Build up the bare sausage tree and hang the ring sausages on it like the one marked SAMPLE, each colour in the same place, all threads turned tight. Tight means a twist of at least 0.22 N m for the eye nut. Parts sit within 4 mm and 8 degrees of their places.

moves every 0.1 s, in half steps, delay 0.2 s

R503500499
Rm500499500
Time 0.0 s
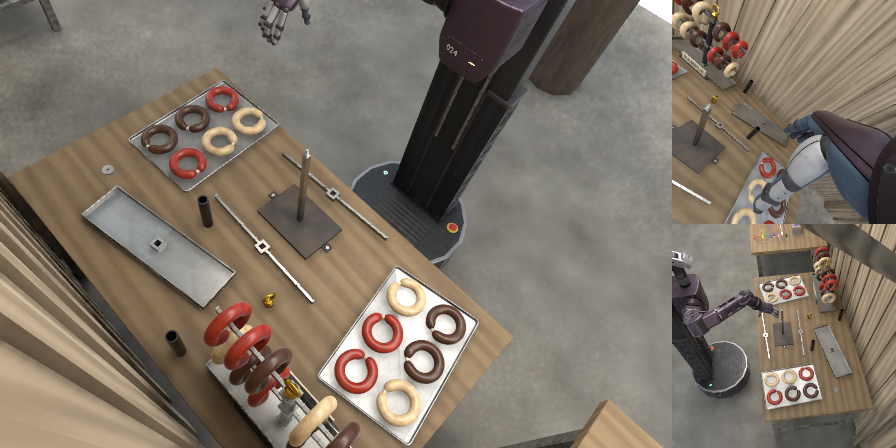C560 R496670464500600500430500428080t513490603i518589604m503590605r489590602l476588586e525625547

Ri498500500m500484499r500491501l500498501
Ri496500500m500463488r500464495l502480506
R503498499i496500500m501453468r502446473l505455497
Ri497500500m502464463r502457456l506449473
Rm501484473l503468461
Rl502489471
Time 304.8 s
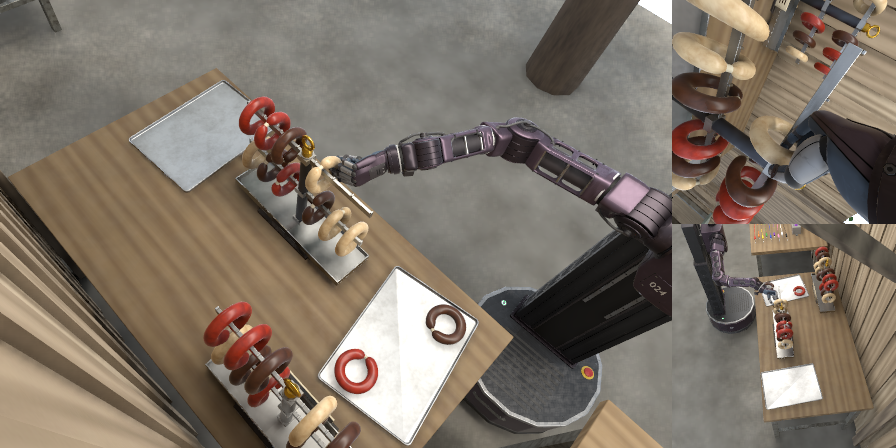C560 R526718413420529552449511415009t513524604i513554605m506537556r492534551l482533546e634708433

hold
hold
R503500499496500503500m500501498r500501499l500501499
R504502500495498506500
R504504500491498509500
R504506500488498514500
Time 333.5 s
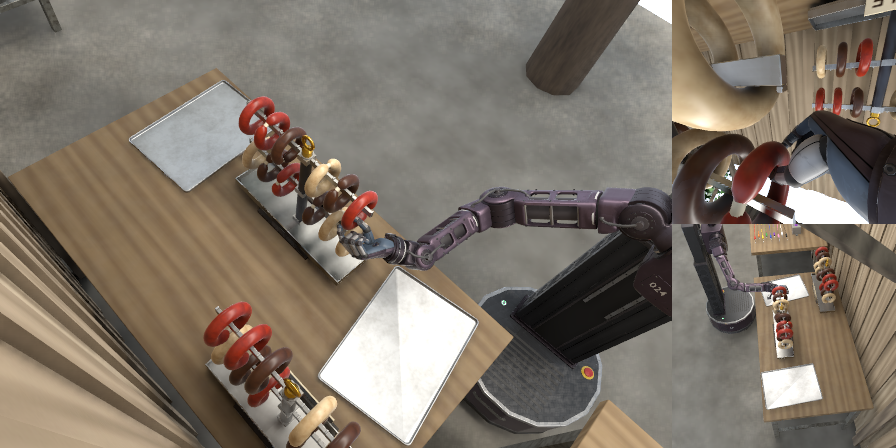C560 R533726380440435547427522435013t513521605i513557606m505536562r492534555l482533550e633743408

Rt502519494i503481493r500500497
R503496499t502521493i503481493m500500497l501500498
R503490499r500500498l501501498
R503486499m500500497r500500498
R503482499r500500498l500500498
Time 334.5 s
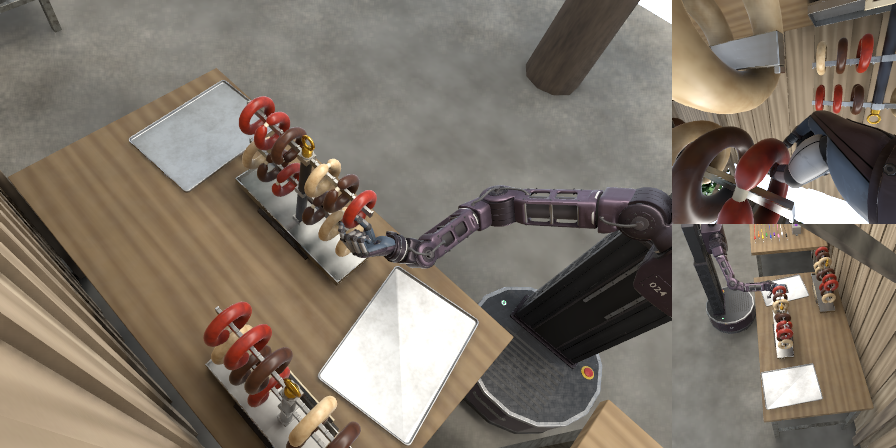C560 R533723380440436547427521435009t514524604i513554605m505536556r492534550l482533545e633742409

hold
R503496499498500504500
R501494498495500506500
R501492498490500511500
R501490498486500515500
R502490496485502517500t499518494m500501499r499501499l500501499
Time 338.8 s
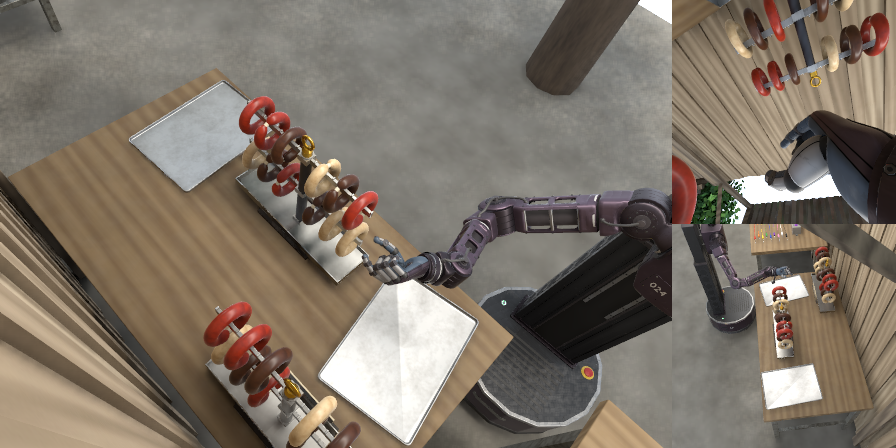C560 R544708356422456544451498413022t513515604i513563605m505536562r491534555l482533550e632745403

R574426504498474477500
R581430504502474474500
R588438496507476470500
R592452487513480466500
R590474474518486460500
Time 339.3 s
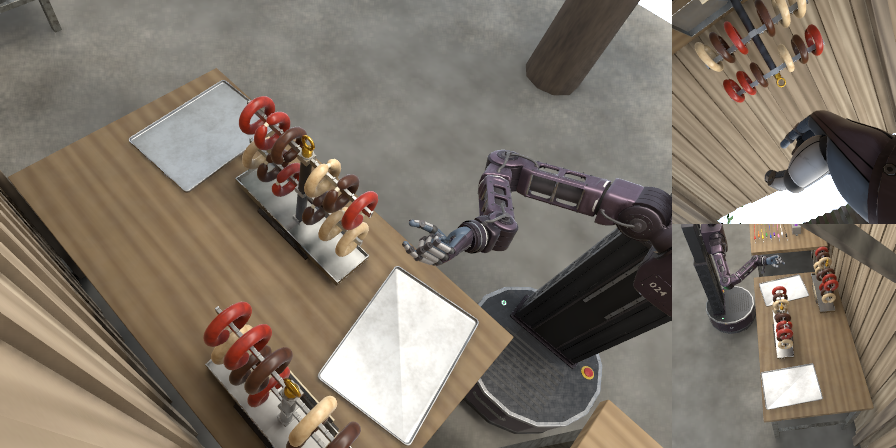C560 R560691356408472526471505404022t513515604i513563605m505536562r491534555l482533550e631725423

R587496466524490454500
R576512462527498451500e501326498
R560522466528506449500e511306474
R543524468527512451500
R527518473526514455500
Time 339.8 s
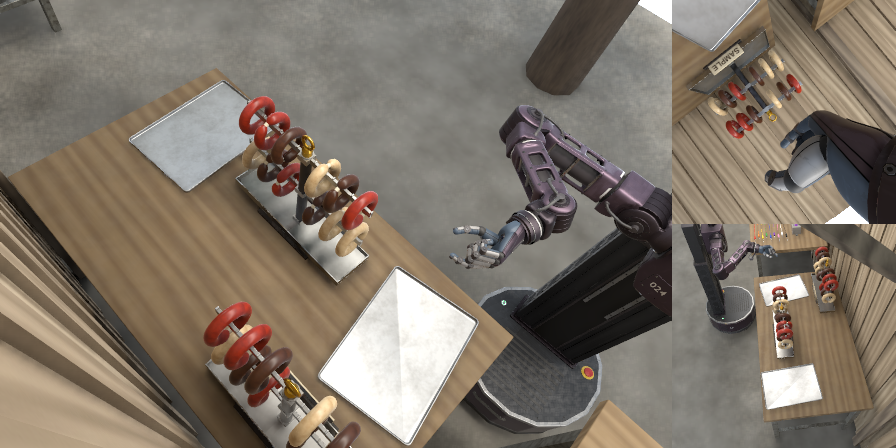C560 R580689350401502516485529405022t513515604i513563605m505536562r491534555l482533550e631694429

R516512481521512464500
R509504491512508477500
R505500496504504488500
hold
hold
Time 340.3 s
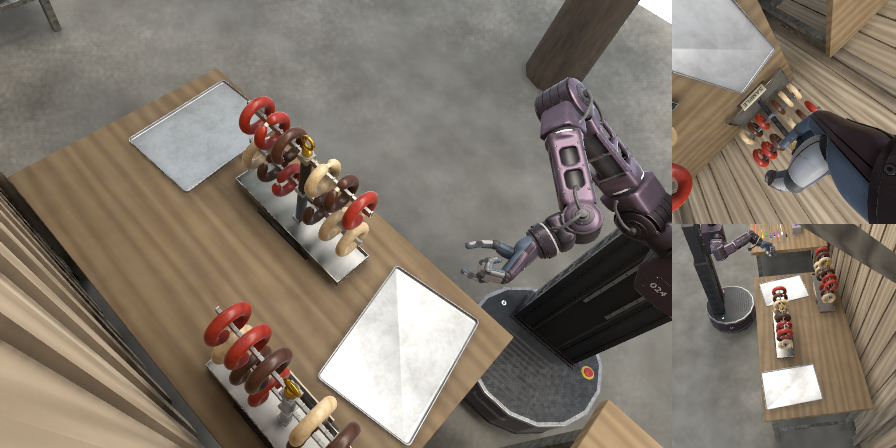C560 R585694346408527527488548413022t513515604i513563605m505536562r491534555l482533550e634663419

hold
R503500499 B500497500
B501491500
B502481500
B503470500
B503461500
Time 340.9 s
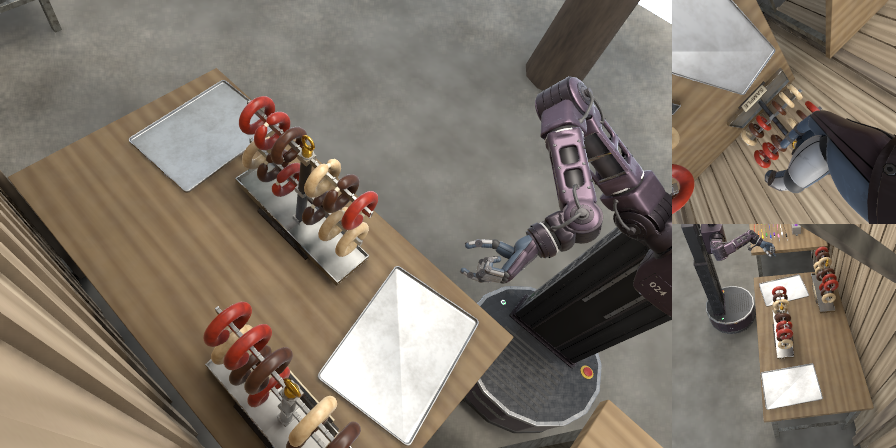C560 R585694346408527528488548413022t513515604i513563605m505536562r491534555l482533550e633663419

B504453500
B504448499
B505444499
B505442500
B505442500
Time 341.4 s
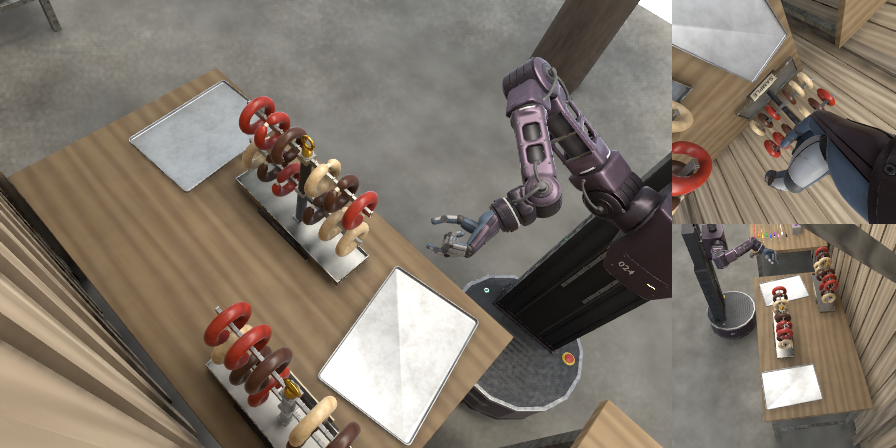C560 R568694360408528528488548413022t513515604i513563605m505536562r491534555l482533550e616663433

B505444500
B505448499
B504454500
B503461500
B502470500
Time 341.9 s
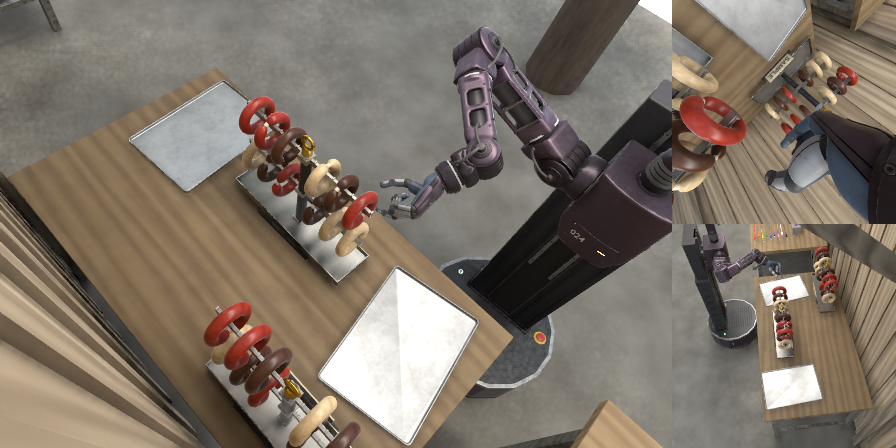C560 R544694379408528528488548413022t513515604i513563605m505536562r491534555l482533550e593663451

B502480500
B501491500
B501496500
B502494500
B504487500
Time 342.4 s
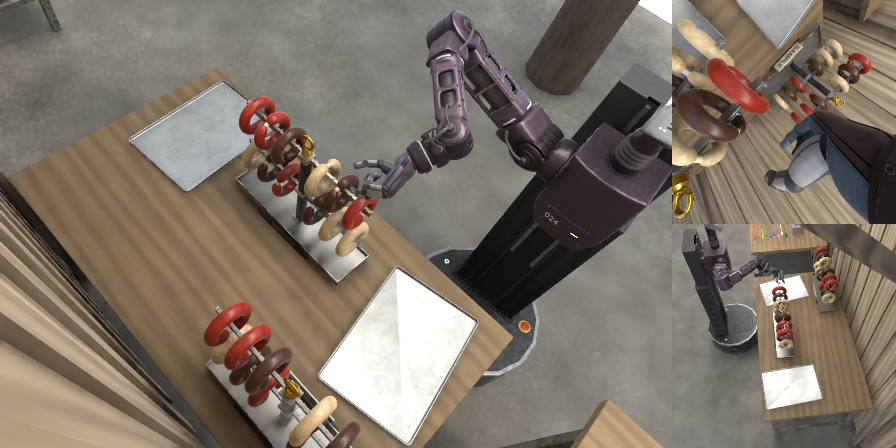C560 R533694388408528528488548413022t513515604i513563605m505536562r491534555l482533550e582662460

B507479500
B509472500
B510467500
B512462500
B514456500
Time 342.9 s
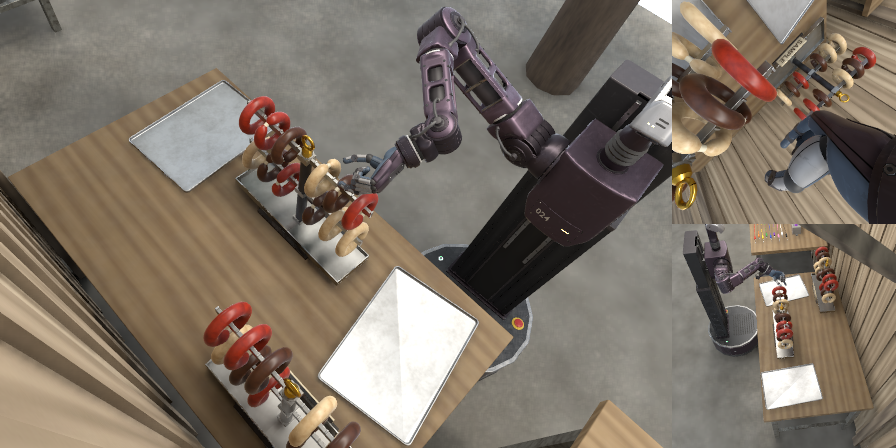C560 R526694391408528528488548413022t513515604i513563605m505536562r491534555l482533550e575663464

B515451500
B516448500
B517444500
B518442500
B519439500
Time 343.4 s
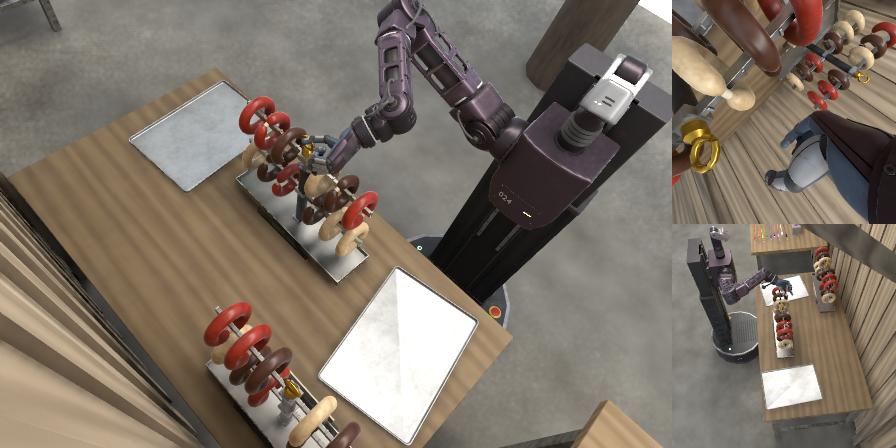C560 R504694402408528528488548413022t513515604i513563605m505536562r491534555l482533550e553663475

B520437500
B520436500
B521435500
B520436500
B520437500
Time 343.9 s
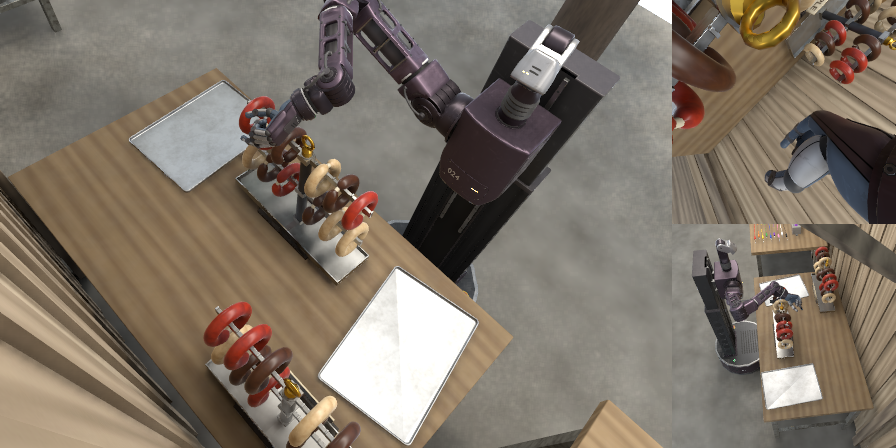C560 R474694417408528528488548413022t513515604i513563605m505536562r491534555l482533550e523663489

B519438500
B519440500
B518443500
B517447500
B515451500
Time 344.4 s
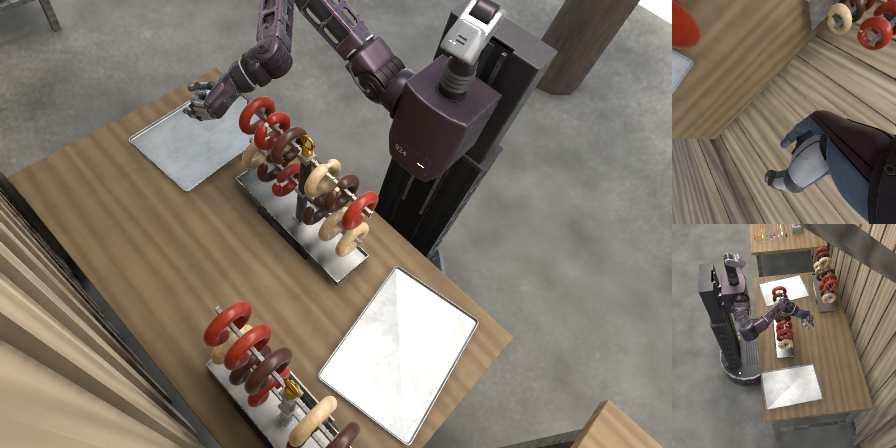C560 R443694432408528528488548413022t513515604i513563605m505536562r491534555l482533550e492663504

B514455500
B512460500
B511466500
B509472500
B507478500
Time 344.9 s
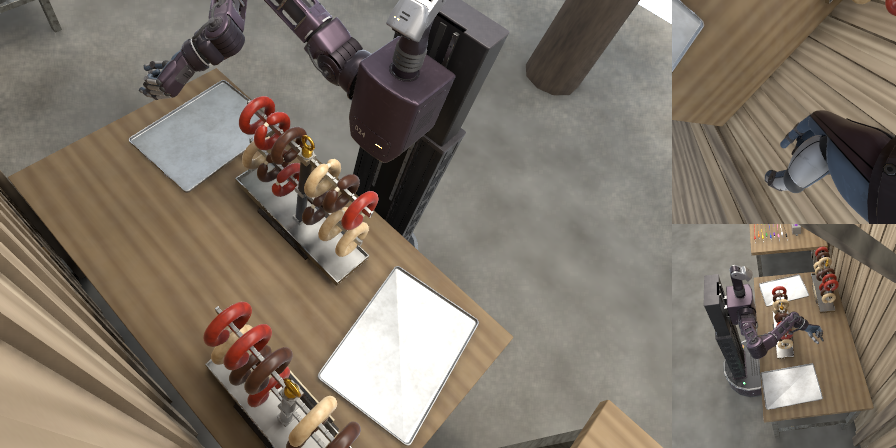C560 R419694444408528528488548413022t513515604i513563605m505536562r491534555l482533550e468663516

B505484500
B503490500
hold
hold
hold
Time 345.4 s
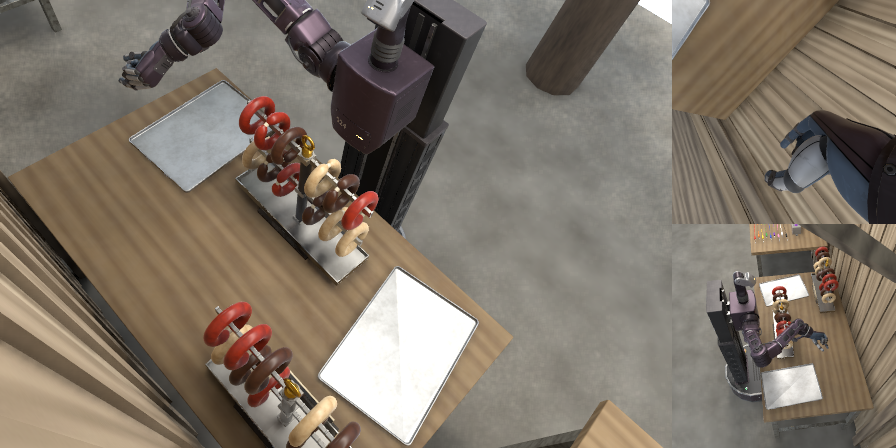C560 R409694449408528528488548413022t513515604i513563605m505536562r491534555l482533550e458663521

hold
hold
hold
R502500501498502499500
R501500507496504495500
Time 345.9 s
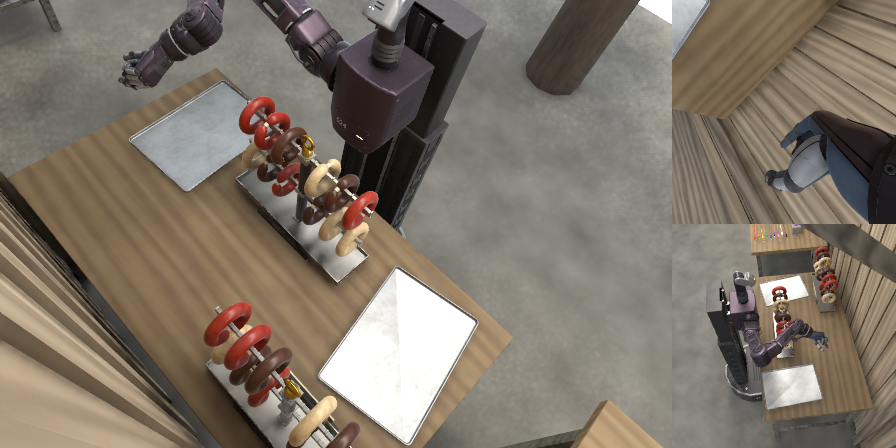C560 R409694449408528528488548413022t513515604i513563605m505536562r491534555l482533550e458663521

R498504517490506493500
R495508527486510488500e503526529
R494512533480512483500e507532535
R495514536475514478500e508538538
R499520533469514473500e504554540
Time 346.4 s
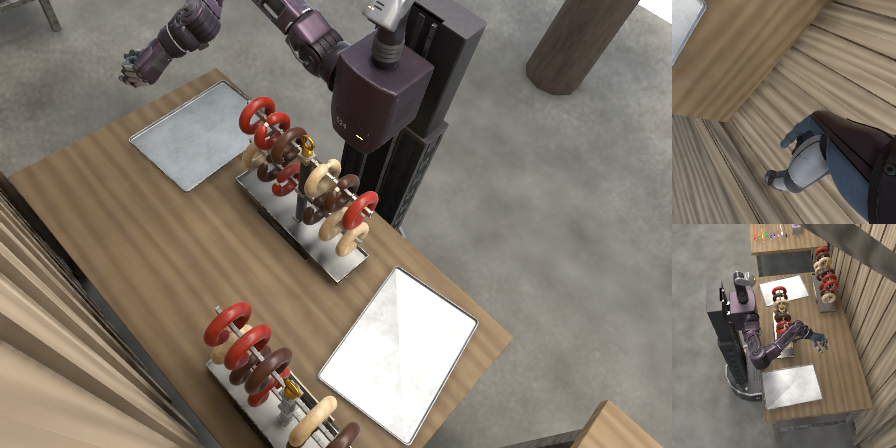C560 R409695452410533529487543411022t513515604i513563605m505536562r491534555l482533550e458666524

R502528526466514469500e500562536
R506534514462512465500e495574531
R513538502458510460500e491584522
R521538481454504458500e486592513
R527534460453496456500e477594497
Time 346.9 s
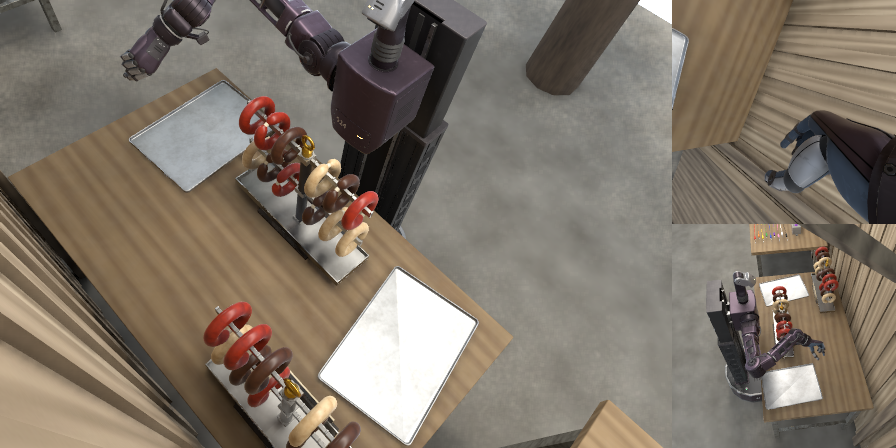C560 R409701459424560527484523404022t513515604i513563605m505536562r491534555l482533550e459678533

R537526436454490454500e473596479
R549514413455482452500
R564504393456474450500e459578440
R582492376460466450500e456556423
R603478369468458452500e456532415
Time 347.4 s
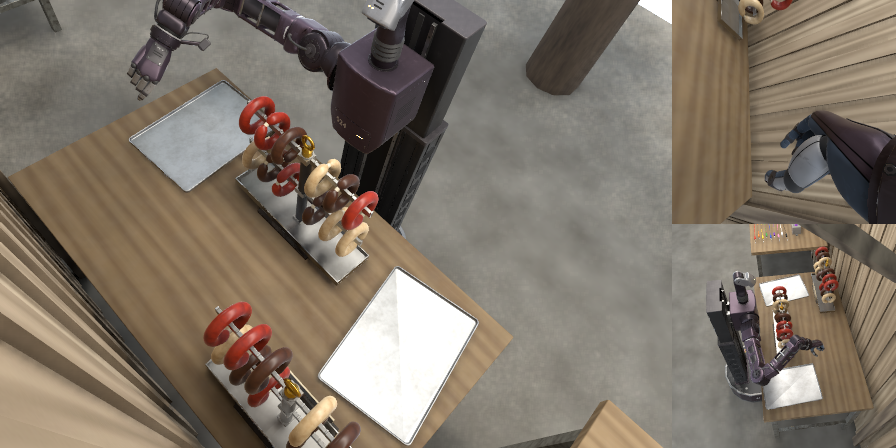C560 R417710448452588496490490401022t513515604i513563605m505536562r491534555l482533550e453701530

R629470364476450454500e452526388
R645464370486444457500e457506379
R664460382496440460500e463488371
R674460403506440467500e472466371
R676462424515442476500e483448372
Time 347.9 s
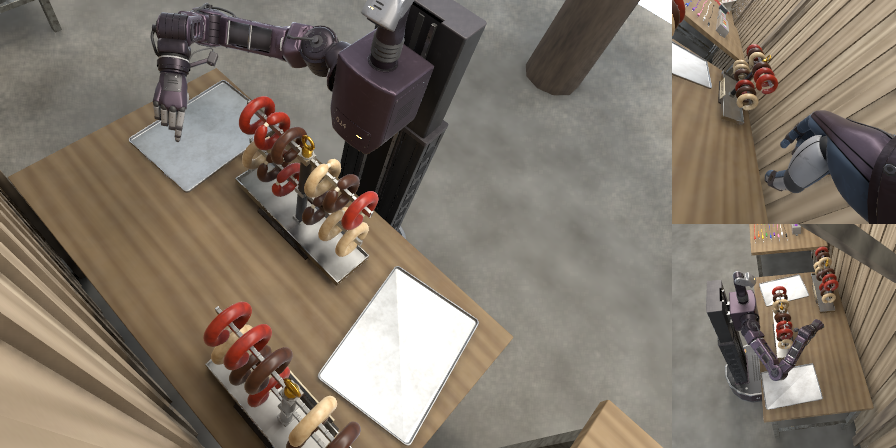C560 R443705417496594465516466407022t513515604i513563605m505536562r491534555l482533550e442710506

R670468446522446484500
R660474465525452490500
R642484481528460499500
R625490492528466503500e519402433
R607496501528472507500e523388456
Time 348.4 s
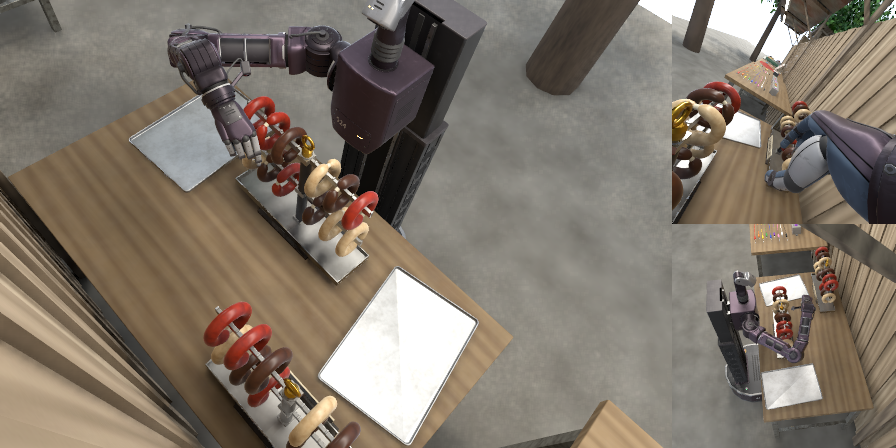C560 R484697400527595484550472418022t513515604i513563605m505536562r491534555l482533550e439701474

R585500505525480508500e525400468
R571504507522486509500e527436460
R552504504519490507500e525448468
R538504506514494507500e519466476
R524502506509496505500e512480486
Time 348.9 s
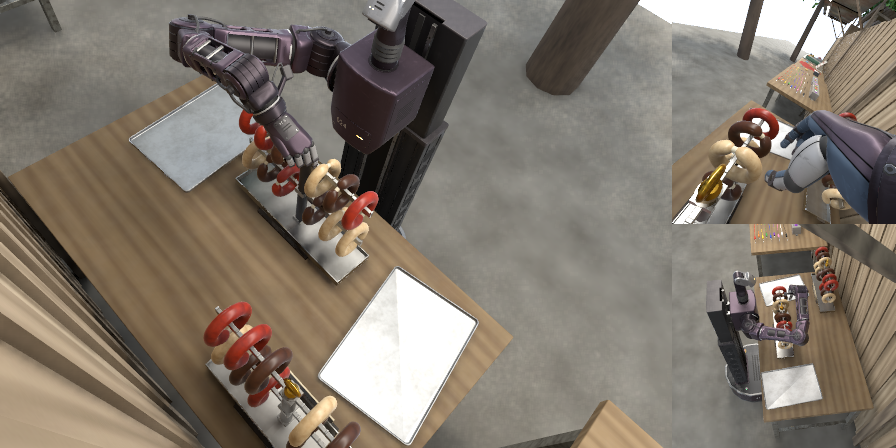C560 R508696400522597511568493427022t513515604i513563605m505536562r491534555l482533550e444680460

R513502502e505490494
hold
R503500499
hold
hold
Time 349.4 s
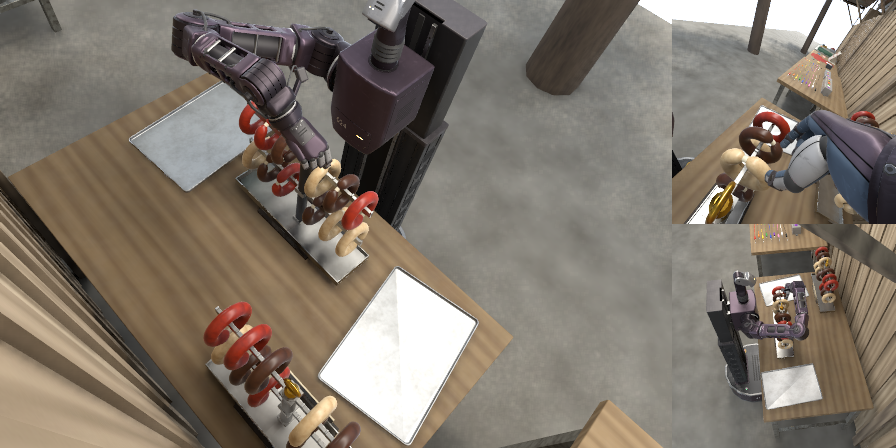C560 R513697401519597519570500429022t513515604i513563605m505536562r491534555l482533550e447675457

hold
hold
R503502499
hold
hold
R504500500
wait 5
